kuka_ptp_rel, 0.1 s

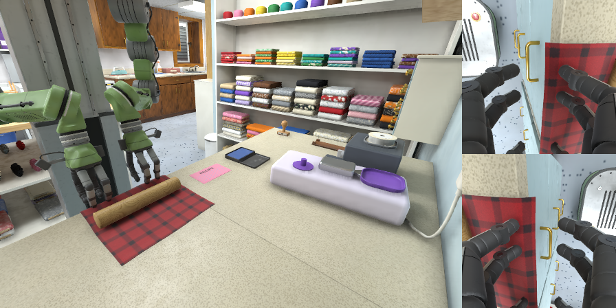R joints -25 -49 44 103 142 100 -6, 330 -114 8, 27 -1 -96, -96 -1 -27, 45, tips 18 -30 147, 18 31 147, -18 31 147, -18 -31 146. L joints -42 -37 37 101 134 110 6, 328 37 8, 26 0 -96, 96 1 26, 45, tips 18 30 146, 18 -31 146, -18 -31 146, -18 31 146. Torso joints 802. Base. Camera 917 -250 358, -58 70 -41, 77 64 1

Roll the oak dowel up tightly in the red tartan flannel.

R: PTP_REL {A1 -2.20, A2 -0.42, A3 -2.59, A4 1.14, A5 -0.78, A6 -6.07, A7 5.64}
R: GRIP(33.8)
R: SET_thumb({thumb_x 0.0, thumb_y 1.3, thumb_z 0.0})
R: SET_index({index_x 0.0, index_y -0.9, index_z 0.0})
R: SET_middle({middle_x 0.0, middle_y -0.9, middle_z 0.0})
R: SET_ring({ring_x 0.0, ring_y 1.2, ring_z 0.0})
L: PTP_REL {A1 -2.31, A2 -0.58, A3 -2.11, A4 0.99, A5 -1.36, A6 -5.19, A7 5.44}
L: GRIP(36.2)
L: SET_thumb({thumb_x 0.0, thumb_y -1.5, thumb_z -0.4})
L: SET_index({index_x 0.0, index_y 1.2, index_z 0.0})
L: SET_middle({middle_x 0.0, middle_y 1.2, middle_z 0.0})
L: SET_ring({ring_x 0.0, ring_y -1.2, ring_z 0.0})
